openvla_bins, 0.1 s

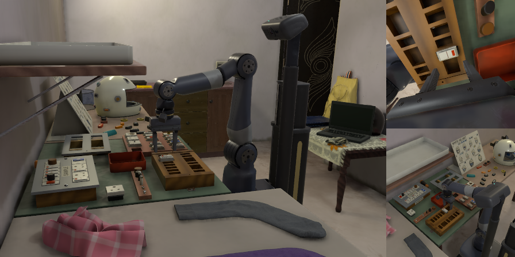R -106 75 1339, -1 97 25, -96 6 -27, 62. Base. Camera 462, 1 -97 -25

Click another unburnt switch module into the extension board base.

124 125 144 128 128 128 144 128 128 128
